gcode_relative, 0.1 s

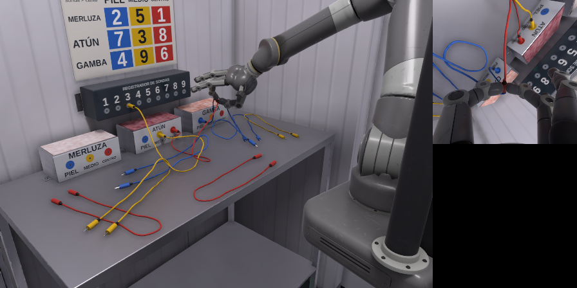R 712 -2 150, 70 30 -65, 34 67 66, 4, tips 0 -15 158, 30 96 175, 0 12 161, -30 97 176. Base. Camera -266 682 475, 76 -52 -39, -58 -82 -2

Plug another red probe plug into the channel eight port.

G91 G1 X3.3 Y5.4 Z2.3 A2.1 B-0.5 C3.6 S0.0
M100 (middle) 0.0 -1.1 -0.9
